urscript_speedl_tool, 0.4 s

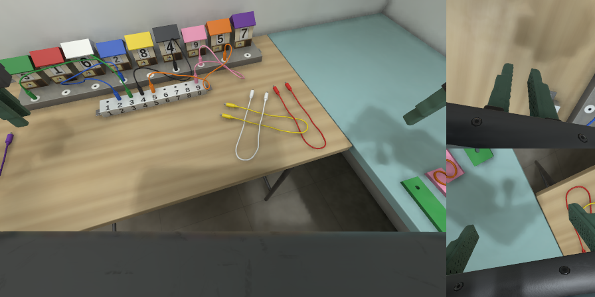R 391 257 214, -1 100 8, -100 -1 -7, 110. L -429 310 256, -5 100 -4, -35 2 94, 20. Base. Head 0 60. Camera 442, 0 87 50, 100 0 0

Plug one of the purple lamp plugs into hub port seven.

speedl(in_tool([0.000, 0.000, 0.000, 0.00, 0.00, 0.00]), a=5) # right
rq_move(0) # right
speedl(in_tool([0.070, -0.009, 0.010, -0.09, 0.31, 0.62]), a=5) # left
rq_move(209) # left
set_base([0.000, 0.000, 0.000])
set_head([0.00, 0.00])
